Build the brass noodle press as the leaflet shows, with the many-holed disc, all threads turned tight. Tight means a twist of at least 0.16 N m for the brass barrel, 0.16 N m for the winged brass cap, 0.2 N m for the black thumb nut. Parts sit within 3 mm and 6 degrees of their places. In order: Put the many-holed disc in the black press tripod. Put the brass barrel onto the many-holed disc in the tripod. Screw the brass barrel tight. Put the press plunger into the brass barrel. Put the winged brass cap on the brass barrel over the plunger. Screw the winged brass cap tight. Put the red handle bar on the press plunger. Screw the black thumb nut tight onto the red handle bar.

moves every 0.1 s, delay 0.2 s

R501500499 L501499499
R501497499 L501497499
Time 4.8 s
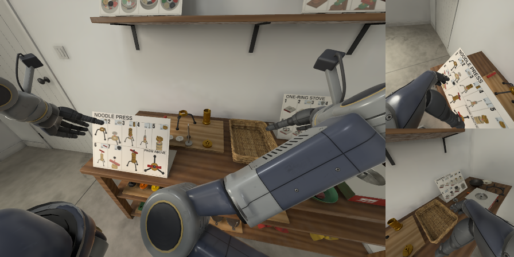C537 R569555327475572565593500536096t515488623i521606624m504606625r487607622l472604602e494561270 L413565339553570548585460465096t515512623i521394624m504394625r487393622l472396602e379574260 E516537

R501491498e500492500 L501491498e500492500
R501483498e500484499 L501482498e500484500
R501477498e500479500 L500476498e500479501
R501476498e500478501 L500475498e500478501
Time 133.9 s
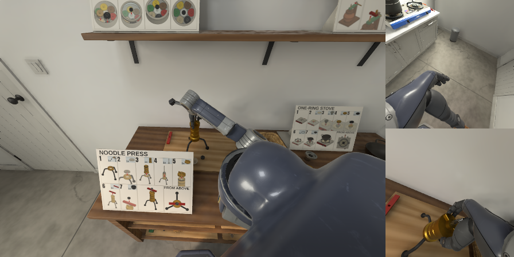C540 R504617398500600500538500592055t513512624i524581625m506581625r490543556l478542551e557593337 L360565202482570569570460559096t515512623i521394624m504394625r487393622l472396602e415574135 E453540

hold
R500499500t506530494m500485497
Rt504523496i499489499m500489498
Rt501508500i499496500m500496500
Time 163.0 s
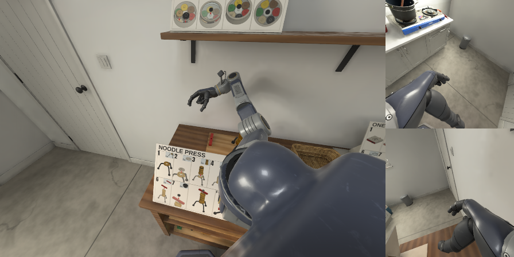C540 R505591403447564444428500569073t515503624i524590625m507590625r490540566l478540559e558578341 L360565202481570569570460559096t515512623i521394624m504394625r487393622l472396602e415574135 E453540

Re490509502
Re490508502
Re491506502
hold
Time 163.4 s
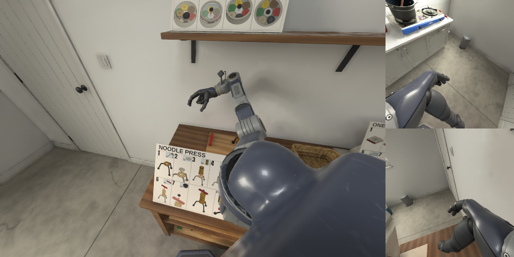C540 R505591403447564444428500569073t515503624i524590625m507590625r490540566l478540559e556581341 L360565202482570569570460559096t515512623i521394624m504394625r487393622l472396602e415574135 E453540

hold
hold
hold
Re505495500
Re510491498
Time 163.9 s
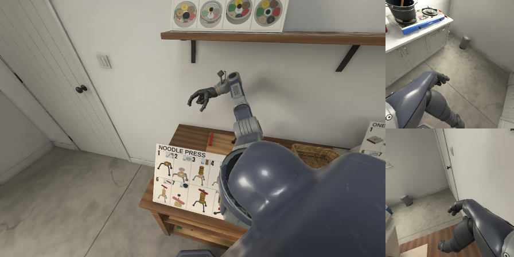C540 R505591403447564444428501569073t515503624i524590625m507590625r490540566l478540559e554582342 L360565202482570569570460559096t515512623i521394624m504394625r487393622l472396602e415574135 E453540

Re511489499
Re511489497
Re510489498
Re508489498
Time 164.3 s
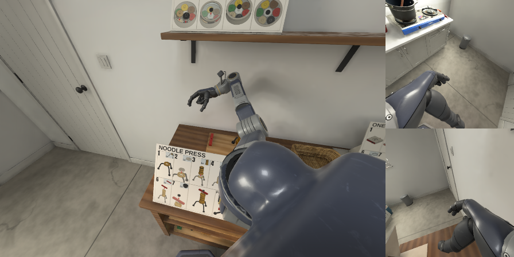C540 R505591403447564444428501569073t515503624i524590625m507590625r490540566l478540559e557579341 L360565202482570569570460559096t515512623i521394624m504394625r487393622l472396602e415574135 E453540

Re507487499
Re507486499
Re506486499
hold
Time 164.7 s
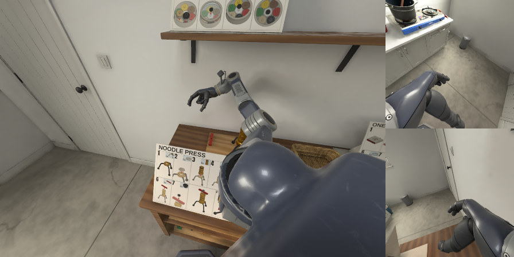C540 R504591403447564444428501569073t515503624i524590625m507590625r490540566l478540559e561574340 L360565202482570569570460559096t515512623i521394624m504394625r487393622l472396602e415574135 E453540

Re502493500
hold
hold
hold
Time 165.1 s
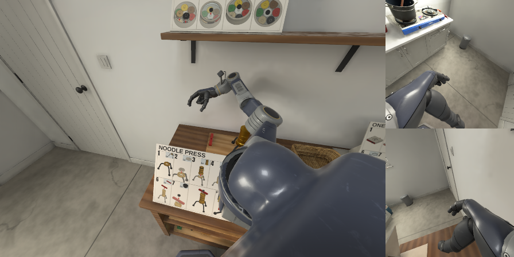C540 R504591403447564444428501569073t515503624i524590625m507590625r490540566l478540559e563569340 L360565202482570569570460559096t515512623i521394624m504394625r487393622l472396602e415574135 E453540

R501500499501502499500t500508500i500492500m499492500
R502501499502505498500t500503500i500499500m499499500
R503502498503510497500t501512500i500495500m500494500r500501498l500500499
R504503498503515496500t500504500i500496500m500495500r500501500l500500501
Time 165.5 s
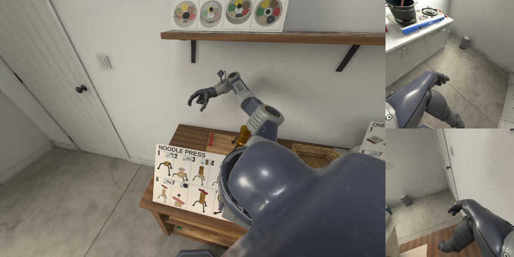C540 R505591403447565445429501570070t515504624i524589625m507589625r490540566l478540559e564569339 L360565202482570569570460559096t515512623i521394624m504394625r487393622l472396602e415574135 E453540

R505505498504517496500t500504500i500496500m500495500
R505507498504517495500t500503500i500495500m500495500r500500501
R506508499504518494500i500498500m500498500
R507510500503518494500t501514498i499493499m500493499r500500498l501500498e521494479
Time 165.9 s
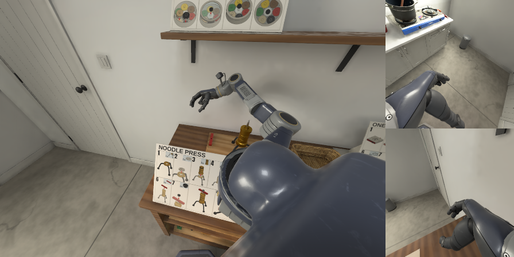C540 R506593404442570460444501583056t515512624i524583626m506582625r490541566l478539559e575571331 L360565202482570569570460559096t515512623i521394624m504394625r487393622l472396602e415574135 E453540

R508512500503518494500t500503500i500498500m500498500r500499500l501500500e518489482
R508514500503517494500t500513498i500492499m500493499r500500498l501500498
R509516501502517493500t499494501i501501501m500502501r500500501l500500501
R510517502501518493500i500502500
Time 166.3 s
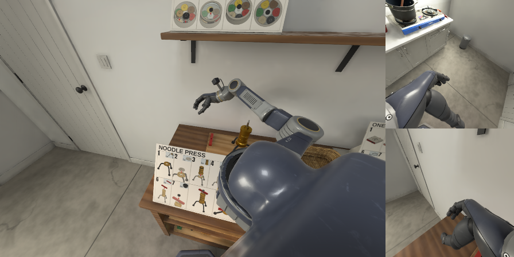C540 R508598405440577480468501595041t516521624i523578625m506577625r490541565l479539559e584569322 L360565202482570569570460559096t515512623i521394624m504394625r487393622l472396602e415574135 E453540

R511519502501518493500
R511521502501518493500t500496500e500471498
R512523503500518493500e495469503
R513525504499518493500e491474507
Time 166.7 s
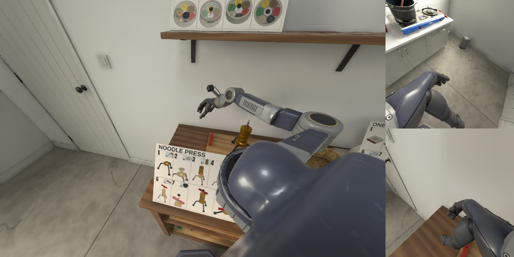C540 R513606407446584497494500600047t515516625i524579625m506578626r490540566l479539560e588561318 L360564202482570569570460559096t515512623i521394624m504394625r487393622l472396602e415574135 E453540

R514527504499518493500e489484510
R514528505499518494500e489495512
R514529505498518494500
R514529505498519493500
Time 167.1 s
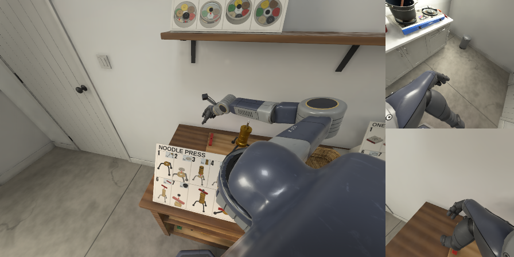C540 R519618409456589509521500598049t515515624i523579625m506579626r490540566l479539560e585551321 L360565202482570569570460559096t515512623i521394624m504394625r487393622l472396602e415574135 E453540

R514527505498519493500
R513525505497518494500e485513517
R511524504496518494500e482512518
R510523504496518494500e480511518
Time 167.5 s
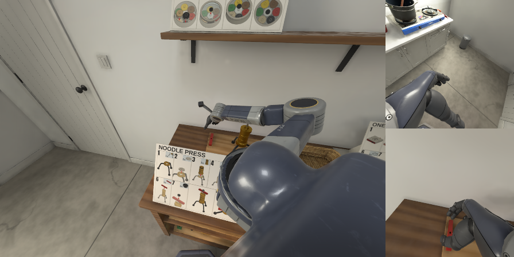C540 R525631412468593517547500588049t515515624i523579625m506579626r490540566l479539560e580556327 L360565202482570569570460559096t515512623i521394624m504394625r487393622l472396602e415574135 E453540

R508522503496518495500e478510518
R507519503495518495500e476512518
R507518503494518495500e476513517
R506516503494517495500
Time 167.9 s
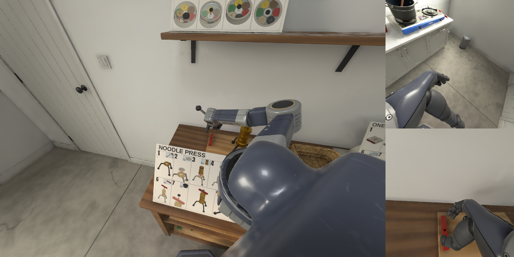C540 R530642414481596518569500572049t515515624i523579625m506579626r490540566l479539560e572561334 L360565202482570569570460559096t515512623i521394624m504394625r487393622l472396602e415574135 E453540

R505514502495517496500
R504513502494518496500
R504511502494518496500
R503509502494517497500
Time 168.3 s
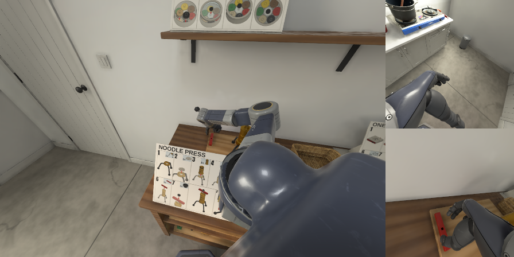C540 R533649415492599513586500551049t515515624i523579625m506579626r490540566l479539560e562566341 L360564202482570569570460559096t515512623i521394624m504394625r487393622l472396602e415574135 E453540

R502507501494517498500
R501505500494516498500
R501503500496511499500
R500502499497507499500
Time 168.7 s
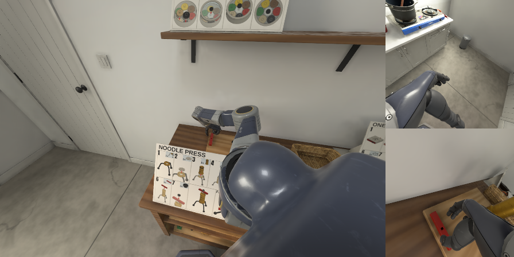C540 R534654416498600505596500526049t515515624i523579625m506579626r490540566l479539560e549573345 L360564202482570569570460559096t515512623i521394624m504394625r487393622l472396602e415574135 E453540

R501500499
hold
hold
hold
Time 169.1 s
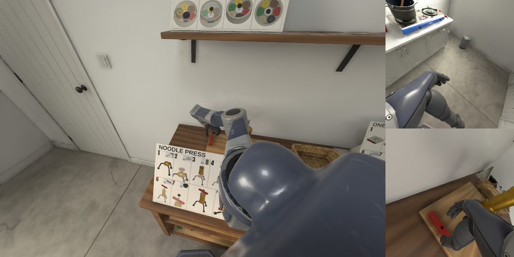C540 R534655416500600500599500514049t515515624i523579625m506579626r490540566l479539560e541576347 L361564202482570569570460559096t515512623i521394624m504394625r487393622l472396602e415574135 E453540

hold
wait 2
R501504499t500506500i500495500m500494500
R501509499
R501516499i500495500m500494500e492507499
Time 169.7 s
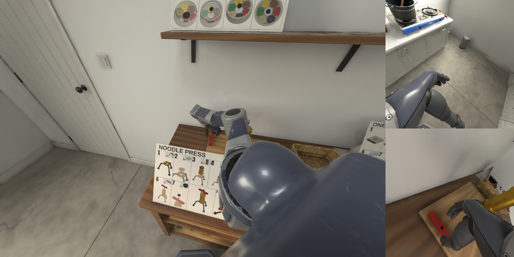C540 R535655416500600500599500514049t515515624i523579625m506578626r490540566l479539560e542576347 L360564202482570569570460559096t515512623i521394624m504394625r487393622l472396602e415574135 E453540

R502520499t500501500i501500500m500499500
R501518499t501508499i500496500m500496499r500500499l500500499
R501511499t500501500i500498500m500499500r499500500l500499500
R501505499t501507499i499496500m500496499r500500499l500500499
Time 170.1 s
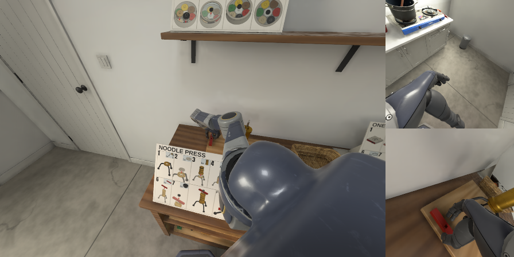C540 R535663415500600500599500515038t515520624i524574625m506572626r490540566l479539560e539580346 L360565202482570569570460559096t515512623i521394624m504394625r487393622l472396602e415574135 E453540

Rt500498500i500499500m500501500r500500501l500500501
hold
Ri500501500
Ri500501500m500501500
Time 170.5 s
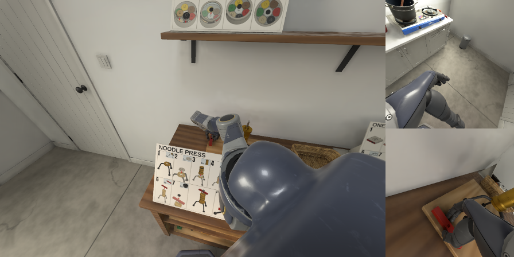C540 R535665416500600500599500515031t515525624i523571625m506570625r490540566l478539559e537582346 L361565202482570569570460559096t515512623i521394624m504394625r487393622l472396602e415574135 E453540

hold
R500499499
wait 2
Rt500503500i500496500m500496500
Rt500511500i500489500m500489500
R500500500t500504500i500498500m500498500r500500499l501500499
Rt500501500i500498500m500498500
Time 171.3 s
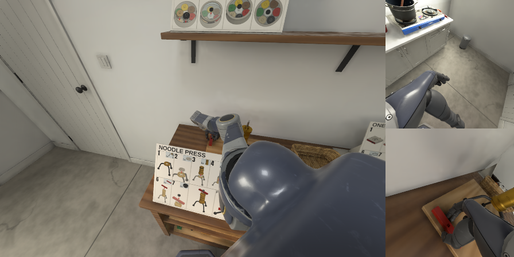C540 R535665415500600500599500514034t515523624i523571625m506571625r490540566l478539560e537582346 L360565202482570569570460559096t515512623i521394624m504394625r487393622l472396602e415574135 E453540

Rt500499500i500498500m500499500
Rt501508498i500493499m500494499r500500499l500500499
Rt501516496i499490498m500491497r500500497l500500497
Rt502519494i499490497m500491496
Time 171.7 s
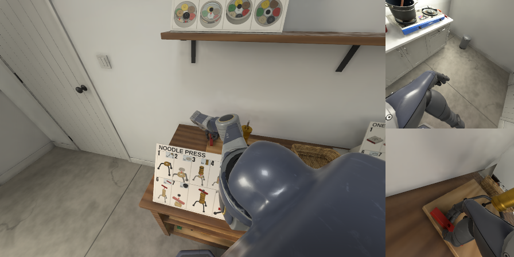C540 R535665416500600500599500515024t515527624i524566626m506566625r490540566l479539559e537582346 L360565202482570569570460559096t515512623i521394624m504394625r487393622l472396602e415574135 E453540

Rr500500497
Rt502516495i498490497m499492497r500500497l501501498
Rl501501498
Rr500500497l500501498
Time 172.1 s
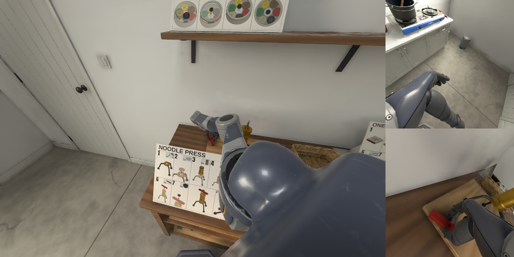C540 R535665416500600500599500514015t515532623i524563625m507562624r490540563l479539557e537582346 L360565202482570569570460559096t515512623i521394624m504394625r487393622l472396602e415574135 E453540

Rr500500497l500500498
hold
Rr500501498l500501498
hold
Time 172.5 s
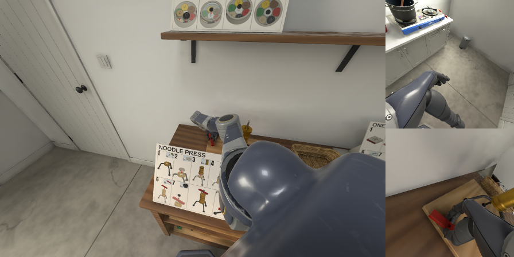C540 R535665416500600500599500515015t515532623i523562625m506561624r490540559l479540554e537582346 L361565202482570569570460559096t515512623i521394624m504394625r487393622l472396602e415574135 E453540

Re501505498
Rr499501499l500501499e503511496
Re503513495
R500499499e502514494
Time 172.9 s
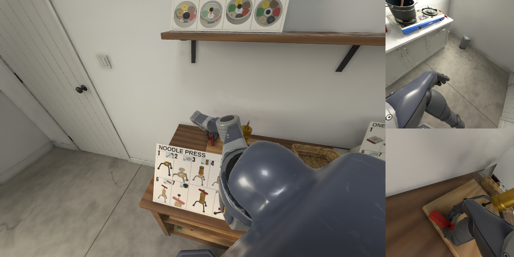C540 R535665416500600500599500514015t515532623i523562625m506561624r491541557l479541552e537583346 L361565202482570569570460559096t515512623i521394624m504394625r487393622l472396602e415574135 E453540

Rr500501499l500500499e501514494
Re499515494
Re498514494
Re497513494
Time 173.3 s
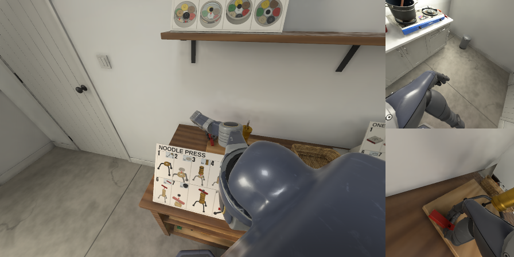C540 R535665416500600500599500515015t515532623i523562625m506561624r490542556l478542551e538589344 L360565202482570569570460559096t515512623i521394624m504394625r487393622l472396602e415574135 E453540

Re496513494
Re495514494
Re493514493
Re493512494
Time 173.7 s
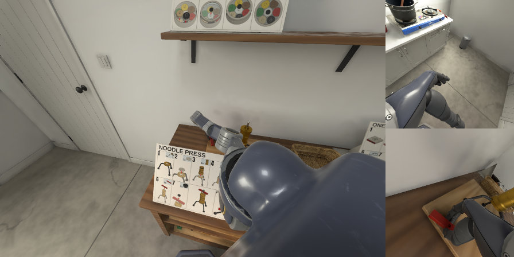C540 R535665416500600500599500514015t515532623i523562625m506561624r490543556l478542551e538595341 L360565202482570569570460559096t515512623i521394624m504394625r487393622l472396602e415574135 E453540

Re492511494
Re491511494
Re490509495
Re489509495
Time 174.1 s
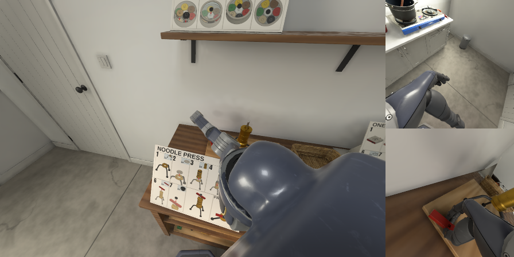C540 R535665416500600500599500514015t515532623i523562625m506561624r490543556l478542551e535601339 L360565202482570569570460559096t515512623i521394624m504394625r487393622l472396602e415574135 E453540

R501499499e489508494
Re488508495
Re486506496
Re487506496
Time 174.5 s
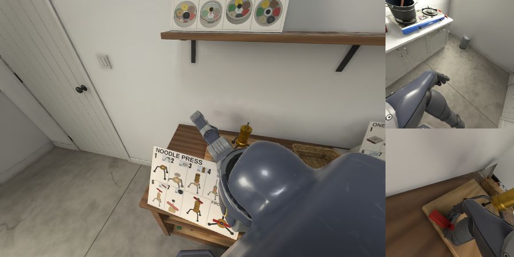C540 R535665416500600500599500514015t515532623i523562625m506561624r490543556l478542551e530605337 L360565202482570569570460559096t515512623i521394624m504394625r487393622l472396602e415574135 E453540

Re487505496
R499501499500500500500e486505496
R499501499e486504496
Re486503497
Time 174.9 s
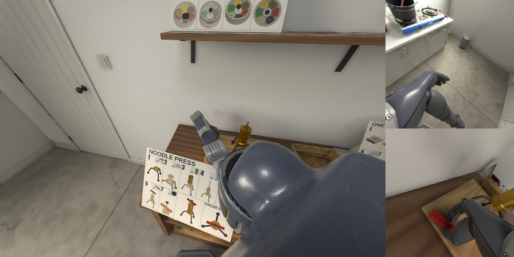C540 R535665416500600500599500514015t515532623i523562625m506561624r490543556l478542551e525607335 L360565202482570569570460559096t515512623i521394624m504394625r487393622l472396602e415574135 E453540

Rt501516495r500501500e486502497
Re486500497
Re486498498
R501497499e487498499
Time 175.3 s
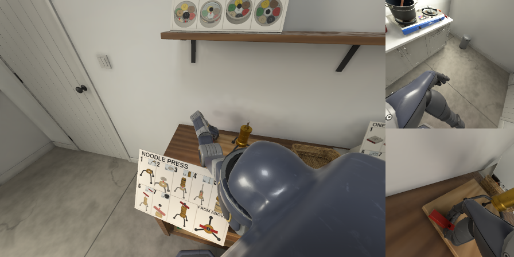C540 R535665416500600500599500514015t515532623i523562625m506561624r490543556l478542551e519609333 L360565202482570569570460559096t515512623i521394624m504394625r487393622l472396602e415574135 E453540

R500492499
R500485498
R500476494
R500467487
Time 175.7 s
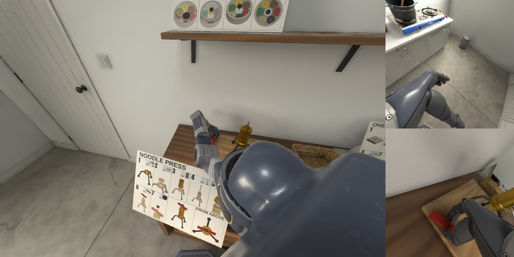C540 R535663415500600500599500514015t514532623i523562625m506561624r490543556l478542551e514609333 L361565202482570569570460559096t515512623i521394624m504394625r487393622l472396602e415574135 E453540

R499460479
R499457472
R501506501500500500500
R501503502500500500500
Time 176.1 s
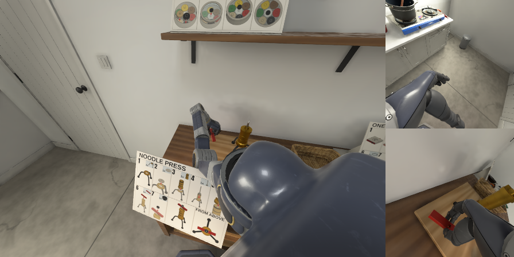C540 R535650412500600502599500514015t514532623i523562625m506561624r490543556l478542551e513612329 L361565202482570569570460559096t515512623i521394624m504394625r487393622l472396602e416574135 E453540

hold
hold
hold
R501498500500500500500
R502496503
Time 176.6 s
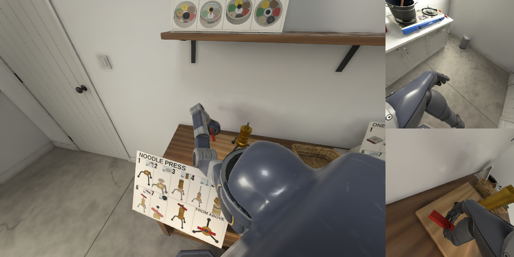C540 R535651413500600502599500514015t514532623i523562625m506561624r490543556l478542551e513611330 L360565202482570569570460559096t515512623i521394624m504394625r487393622l472396602e415574135 E453540

R502496504
R502495504
hold
hold
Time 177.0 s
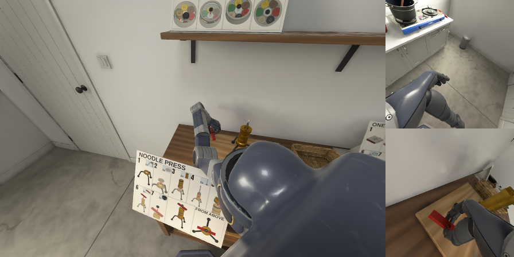C540 R535649414500600502599500514015t514532623i523562625m506561624r490543556l478542551e513610332 L360565202482570569570460559096t515512623i521394624m504394625r487393622l472396602e415574135 E453540

hold
hold
R501499499 L501499499
R501496499e500496500 L501496499e499496500
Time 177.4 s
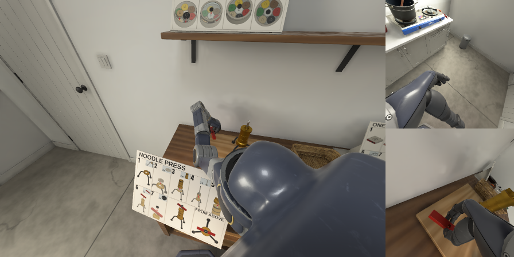C540 R535648415500600501599500514015t514532623i523562625m506561624r490543556l478542551e513609332 L360565202482570569570460559096t515512623i521394624m504394625r487393622l472396602e415574135 E453540

R501490499e500489501 L501490499e499490500
R501482500e500482501 L501483499e500483500
R501477500e500478501 L501478499e499478501
R501473499e499477501 L501473499e497475501
